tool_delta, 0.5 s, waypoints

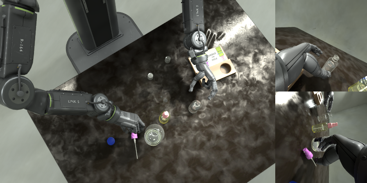R -19 1224 155, 15 85 -51, 99 -9 14, 31, tips 13 17 104, 20 61 105, 5 61 105, -9 34 55, -18 33 50. L 241 1213 296, -35 43 -84, -92 0 38, 62, tips 13 -1 104, 19 -76 105, 5 -76 105, -8 -34 55, -18 -33 50. Base. Camera 1287, 0 97 24, 100 0 0

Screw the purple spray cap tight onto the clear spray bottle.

R507498526501500502501t500500500i500500500m500500500r500500500l500500499 L500499535500500500501t500500500i500500500m500500500r500500500l500500500 B500500500
